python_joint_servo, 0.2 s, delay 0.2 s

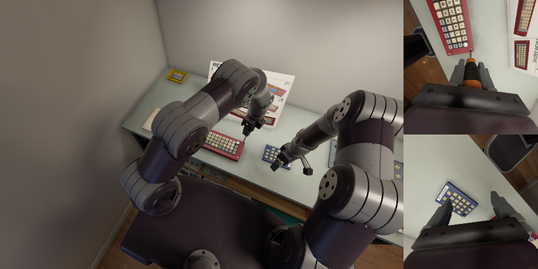R joints -1 41 30 96 1 13 -51, 420 -184 974, -1 0 -100, -78 63 1, 88. L joints -23 44 28 71 0 37 -89, 487 7 1028, 0 0 -100, 93 -37 0, 30. Torso joints 892. Base. Head 24 60. Camera 3 26 1751, 45 20 -87, 41 -91 0
right.servo_j([-0.015, 0.718, 0.516, 1.680, 0.010, 0.233, -0.886])
right.gripper.move(0.088)
left.servo_j([-0.403, 0.764, 0.485, 1.245, 0.003, 0.647, -1.548])
left.gripper.move(0.030)
torso.move(0.892)
base.move(0.000, 0.000, 0.000)
head.move(0.420, 1.050)

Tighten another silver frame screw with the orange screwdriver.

right.servo_j([-0.015, 0.719, 0.516, 1.680, 0.010, 0.235, -0.886])
left.servo_j([-0.403, 0.770, 0.486, 1.241, -0.001, 0.644, -2.408])
left.gripper.move(0.000)
